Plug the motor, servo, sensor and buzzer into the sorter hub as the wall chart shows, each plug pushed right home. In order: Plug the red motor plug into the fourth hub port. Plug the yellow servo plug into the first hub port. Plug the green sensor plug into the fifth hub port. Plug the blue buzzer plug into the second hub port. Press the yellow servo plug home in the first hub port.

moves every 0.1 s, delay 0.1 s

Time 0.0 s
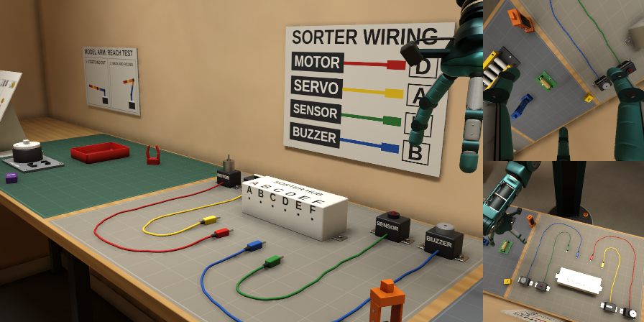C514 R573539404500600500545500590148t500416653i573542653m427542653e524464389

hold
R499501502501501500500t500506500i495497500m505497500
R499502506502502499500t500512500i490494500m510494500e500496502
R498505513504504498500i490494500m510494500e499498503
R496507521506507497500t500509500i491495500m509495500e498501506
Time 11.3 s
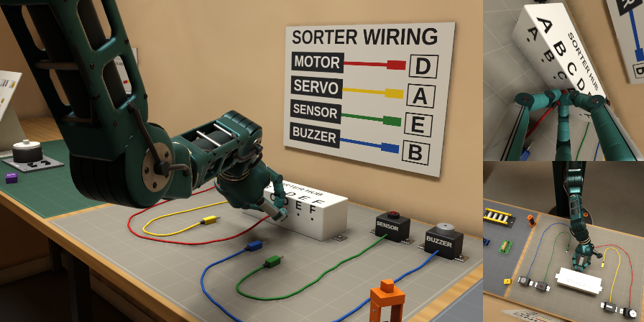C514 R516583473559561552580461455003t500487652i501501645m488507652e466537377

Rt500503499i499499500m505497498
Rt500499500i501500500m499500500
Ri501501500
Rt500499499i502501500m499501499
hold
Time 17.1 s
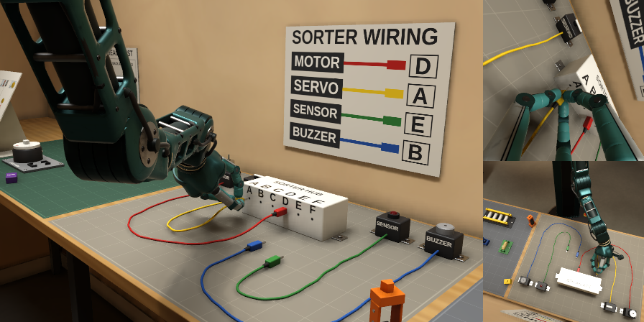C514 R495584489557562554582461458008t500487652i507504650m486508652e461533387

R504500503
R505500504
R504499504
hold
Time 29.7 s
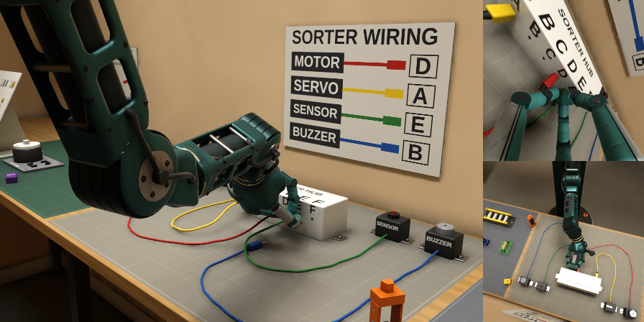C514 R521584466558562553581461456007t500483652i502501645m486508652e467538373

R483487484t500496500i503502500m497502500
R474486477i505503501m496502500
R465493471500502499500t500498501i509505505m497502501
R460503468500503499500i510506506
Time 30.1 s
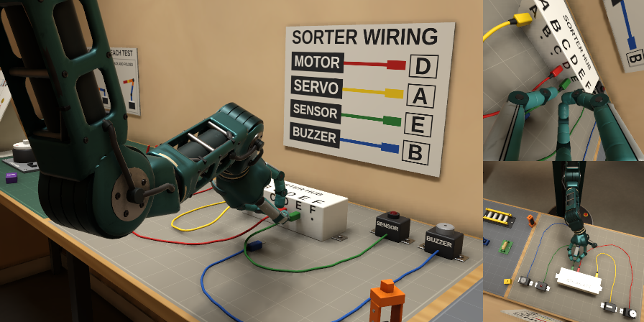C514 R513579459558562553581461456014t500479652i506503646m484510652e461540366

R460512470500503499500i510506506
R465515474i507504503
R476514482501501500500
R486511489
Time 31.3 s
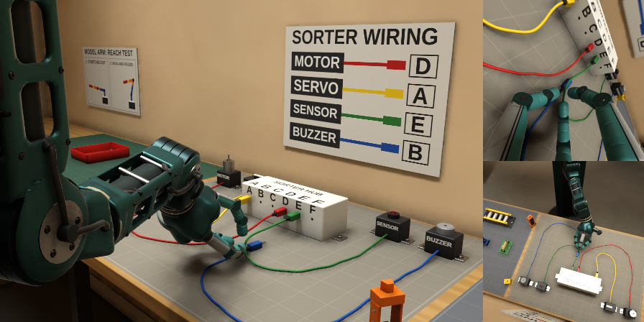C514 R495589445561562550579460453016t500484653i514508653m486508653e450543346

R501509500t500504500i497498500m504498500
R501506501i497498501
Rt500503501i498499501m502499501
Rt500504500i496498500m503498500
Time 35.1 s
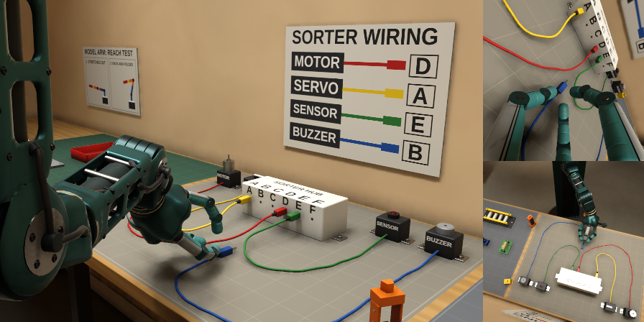C514 R485587441560562551580460454026t500479653i518510652m481511653e449542339

R513510511
R507510506t500504500i498499500m503498500
R503507502t500506500i496497500m505497500
R501504500t500506500
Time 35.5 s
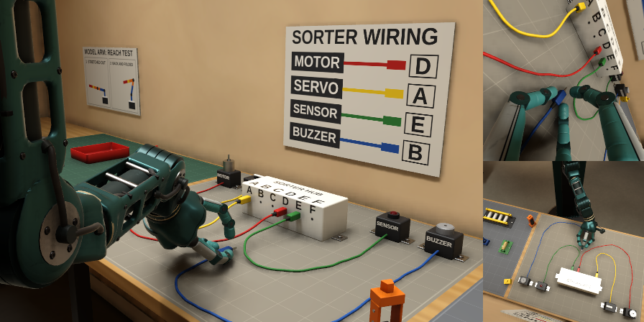C514 R489591445560562551580460455023t500481653i517510652m482510653e450543345

R500502500t500505500i496497500m505497500
R500502500t500502499i498499499m503498499
R500502500t500504497i495497497m506496496
Rt500506497i493496496m509495495
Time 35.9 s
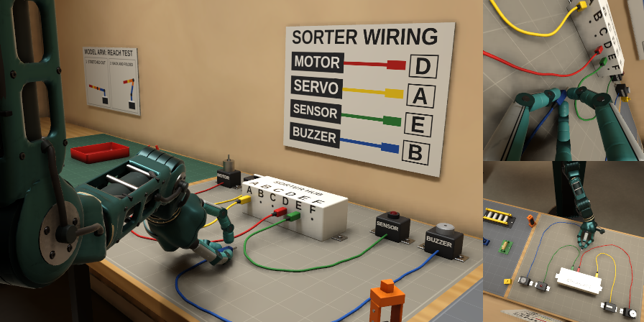C514 R489592445560561551580460454014t500485653i513508652m486508653e450543345

Rt500507497i493496496m509495495
Rt500508497i494496497m510494495
R500500500t500510495i494496496m513493493
R501495503t500509496i496498498m512493494
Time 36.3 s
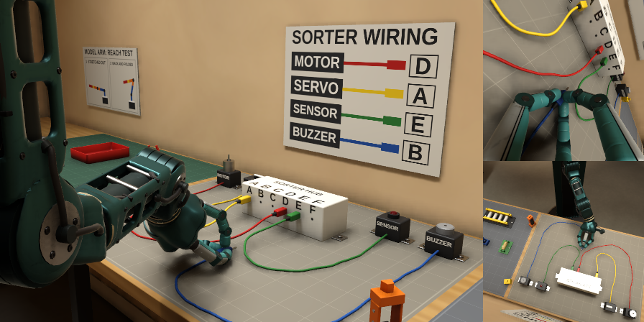C514 R489592445560562551580460454007t500486652i506503648m487507652e450543345

R502488508t500507496i499499499m510494494
R503479518t500504498i505503503m506497497
R503475529500499500500t500505498i504502502m507496496
R501481542500498501500t500504498i504503502m506497497
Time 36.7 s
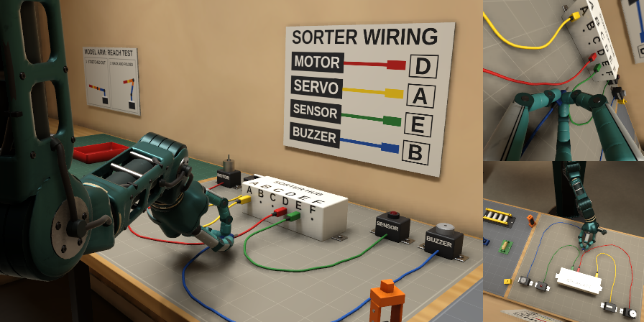C514 R490586450560562551580461455007t500486652i505503648m487508652e451543348

R500490551499498501500i502501501
R504496550499498501500
R510499544t500506498i499499500m507496497
R517502535t500507497i497498499m509495496
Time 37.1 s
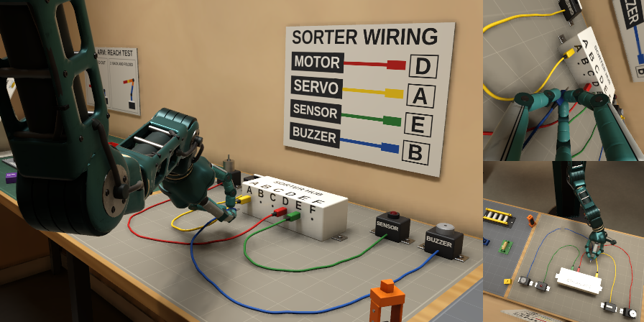C514 R492582471558563552581461457009t500486652i508504649m487508652e456541367

R522503527t500508497i496498498m510494495
R520503519t500509495i495497497m512493493
R514503513t500510495i495497497m513492492
R507502506t500509496i498499499m512493493
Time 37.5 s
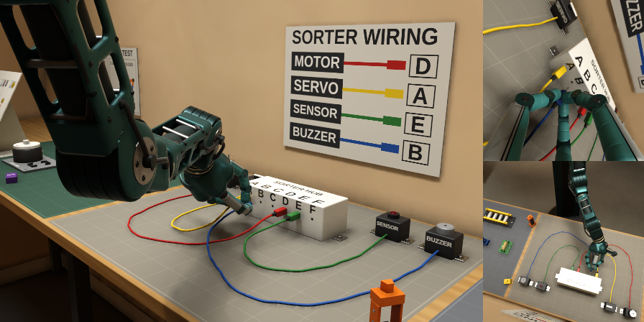C514 R500583481558563552582461457005t500487652i504502647m487507652e461536380

Rt500507497i502501501m509494495
hold
hold
R500500500t500504498i504502502m505496497
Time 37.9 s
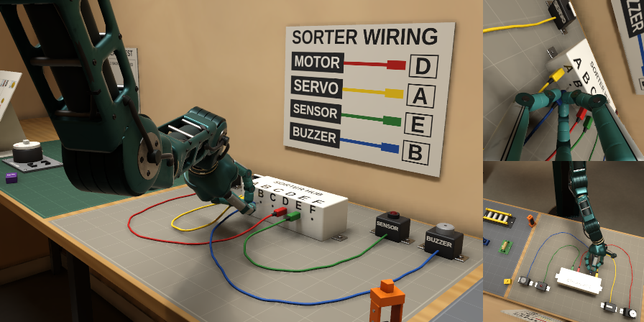C514 R501584482557563553582461457006t500486652i504503647m487507652e462535382

hold
hold
R501500501
R502499502
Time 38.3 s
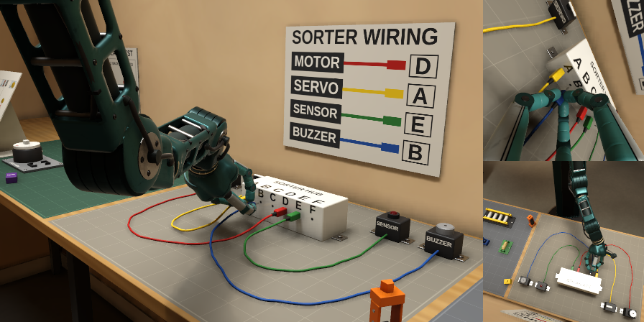C514 R501584482557563553582461457009t500486652i508504649m487508652e462535382

R503499503
R504500504
R505500505
R504500504
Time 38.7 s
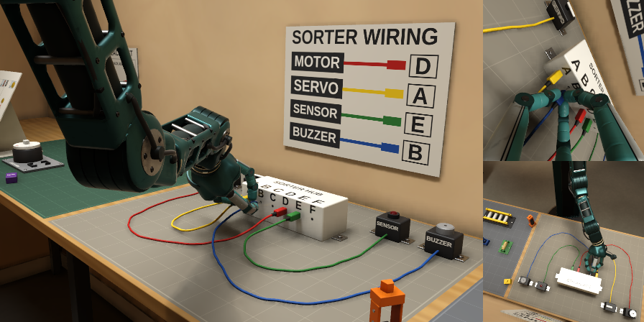C514 R502584484557563553582461457009t500486652i508504649m487508652e463535383

hold
R501499501t500505497i499499499m507495496
Rt500507497i497498499m509494496
Rt500508497i496498498m510493495
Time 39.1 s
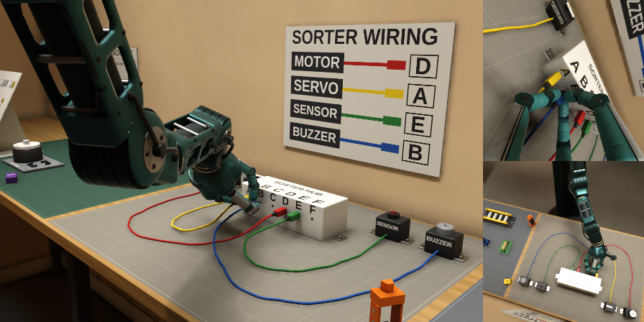C514 R502584484557563553582461457009t500486652i507504649m487508652e463534384

Rt500509496i496497498m511493494
Rt500515492i489493492m520488487
Rt500524485i481489484m530482477
R502501501t500525484i481489483m531482475
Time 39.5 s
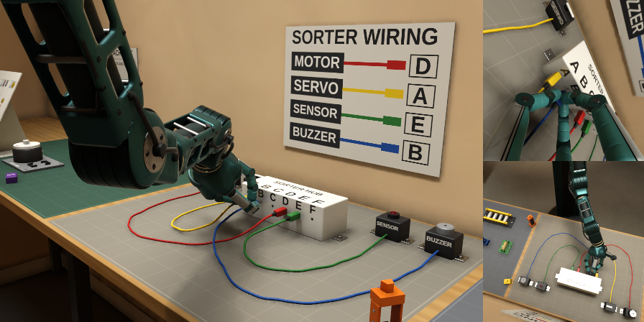C514 R503584484557563553582461457004t500487652i503502646m487507652e463534384

R503501502i482490485
R505502504
R508502507i484491488m530482476
R509502509
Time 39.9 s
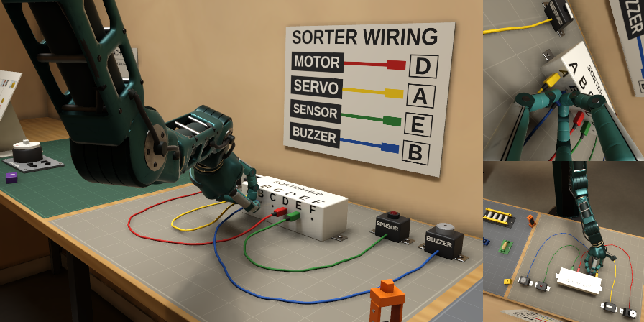C514 R503584485557563553582461457002t500487651i501501645m488507651e464534385

R510501509
R511501509
R510502510i486492489m530481475
R508502507i484491487
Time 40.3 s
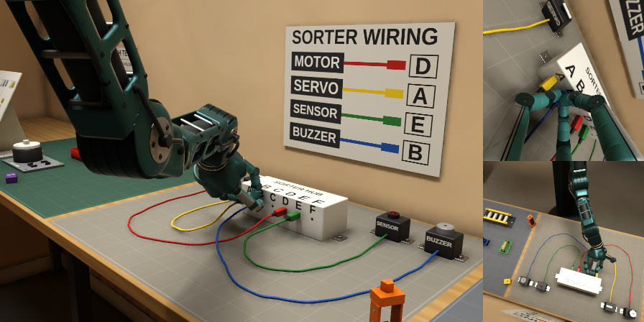C514 R505583487557563552582461458002t500487651i500500644m488507651e465532388

hold
hold
R504502504t500522486i487492490m528484478
R501502500t500519488i490494493m525486482
R499502499t500517490i493496495m522487485
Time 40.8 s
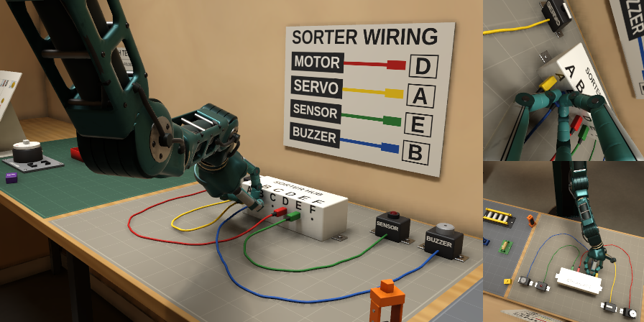C514 R505583486557563552582461458001t500487651i500500644m488507651e465532388

R498502498t500515492i494497497m520488487
Rt500514492i495497497m519489488
Rt500513493i496498498m518490489
Rm517490490
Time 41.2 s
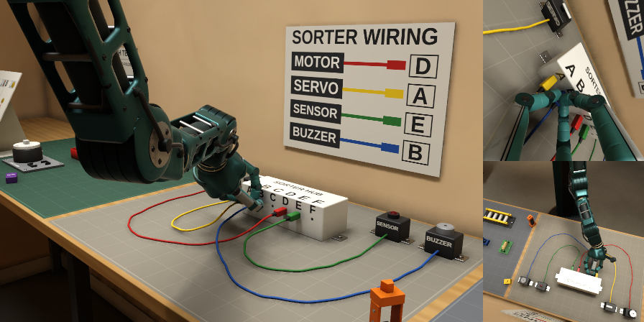C514 R505583486558562553582461457002t500487651i501500645m488507652e464533386

Rt500512494i497498498m516491490
Rt500509496i498499499m513493493
Rt500503499i499500500m504497498
Rt500499500i501500500m499500500
Ri501501500
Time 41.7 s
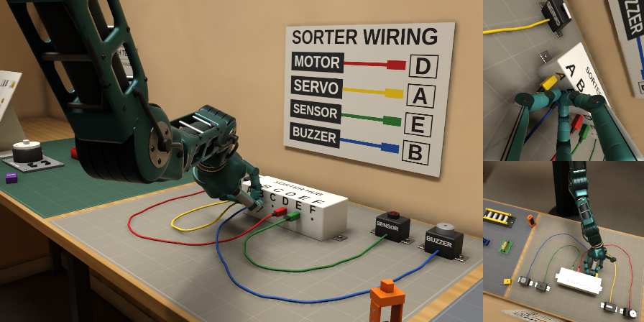C514 R505583486558562553582461457004t500486652i501501645m487508652e464533386

Rt500499499m499500499
hold
R499500499
R497497498
R494493495t500498500i502501500m498501500
R490486491t500490501i512507504m492505501
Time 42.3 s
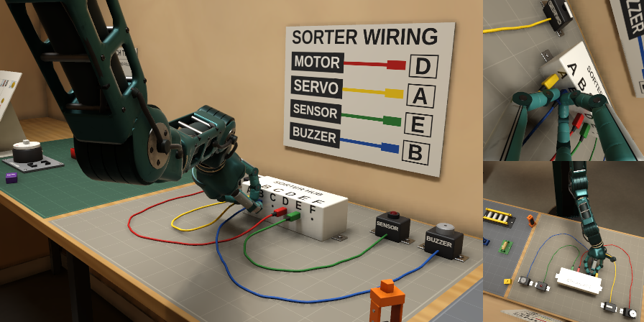C514 R504584485557563552582461457007t500484651i502501645m485508652e464533386

R486480487t500484501i521512506m485509500
R482474483t500485500i522513506
R479470480t500491500i516509504m492505500
R480471481i509505502
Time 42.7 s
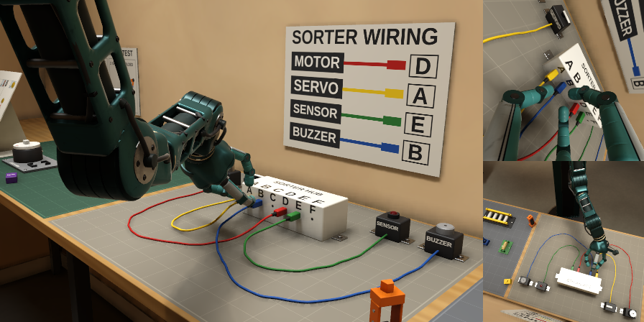C514 R497574479557563553582461458042t500469652i522513651m472516652e459538377

R482475483i505503501
R488482488
R492489493
hold
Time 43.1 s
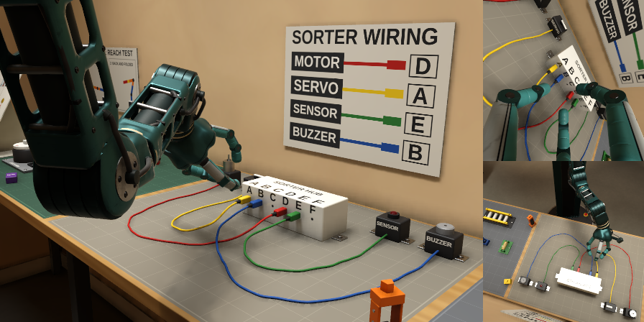C514 R490565473557563553582461457049t500467652i528516652m471517652e457539373

R499499500
R500500500
hold
hold
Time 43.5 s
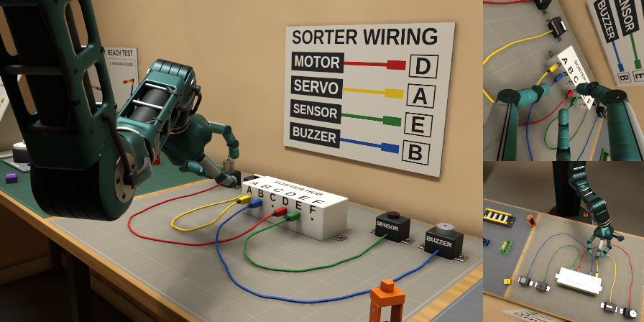C514 R490564472557563553582461457050t500467652i529516652m471517652e457539373

hold
hold
hold
hold
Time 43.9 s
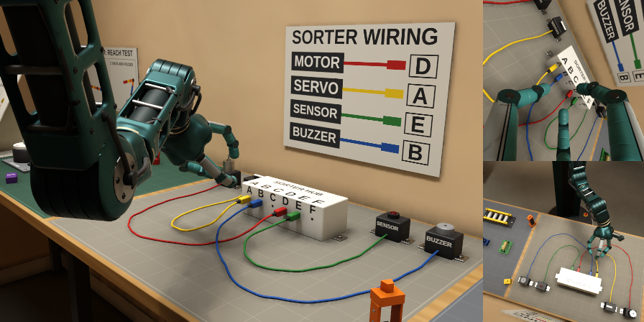C514 R490564472557563553582461457050t500467652i529516652m471517652e457539373

hold
hold
hold
hold
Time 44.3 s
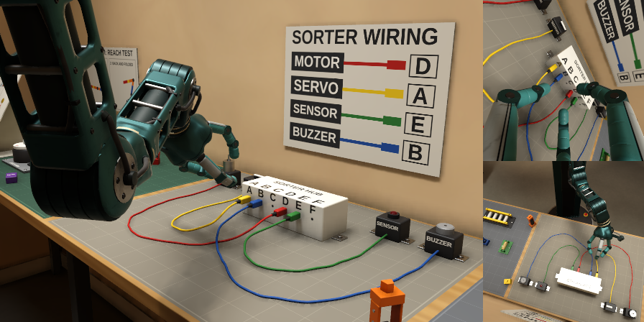C514 R490564472557563553582461457050t500467652i529516652m471517652e457539373

done
